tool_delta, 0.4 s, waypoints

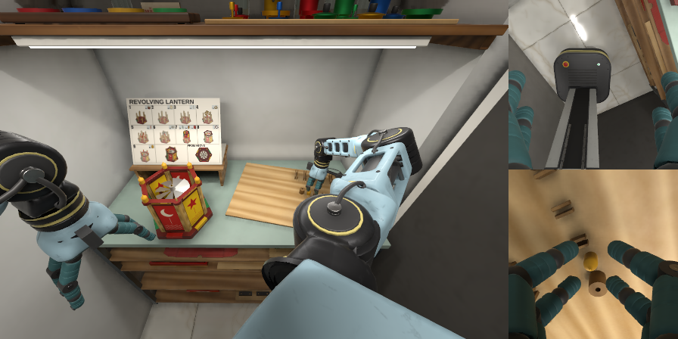R 273 593 592, 0 100 0, -56 0 -83, 24, tips 19 -20 131, 19 20 131, -19 20 131, -19 -20 131. L -264 344 157, 0 100 0, 50 0 86, 112, tips 19 66 131, 19 -66 131, -19 -66 131, -19 66 131. Base. Head -60 39. Camera 1458, 0 63 77, 100 0 0

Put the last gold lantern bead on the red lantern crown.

R501498539500500502501t500500500i500500500m500500500r500500500 L500500500500500500500 B500500500 E501500
